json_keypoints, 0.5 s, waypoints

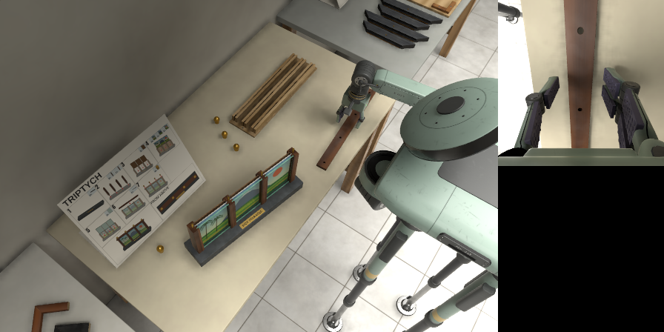R 457 -277 46, 0 0 -100, 100 7 0, 62. Base. Camera 154 764 1360, 32 -42 -85, -80 -60 0
{"arm": {"points": [457.8, -277.3, 165.9, 416.5, -280.1, 46.0, 498.2, -274.1, 45.7]}, "base": [0.0, 0.0, 0.000]}

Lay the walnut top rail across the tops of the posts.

{"arm": {"points": [456.7, -277.1, 139.6, 422.0, -279.3, 19.7, 490.8, -274.5, 19.5]}, "base": [0.1, -0.2, 0.000]}
